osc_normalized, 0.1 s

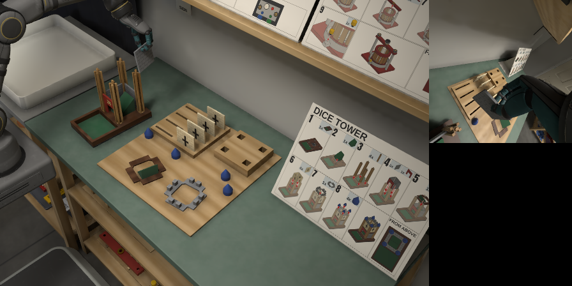R 560 -64 308, 1 7 -100, 31 -95 -6, 2, tips 12 31 104, 17 45 102, 3 45 102. Base. Camera -201 -1159 1119, 51 53 -68, 71 -70 0

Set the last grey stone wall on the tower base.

[-0.054, 0.064, -0.045, 0.008, -0.001, -0.091, 1.00, 0.000, 0.000, 0.000, 0.000, 0.000, 0.000, 0.000, 0.000, 0.000, 0.000, 0.000, 0.000]
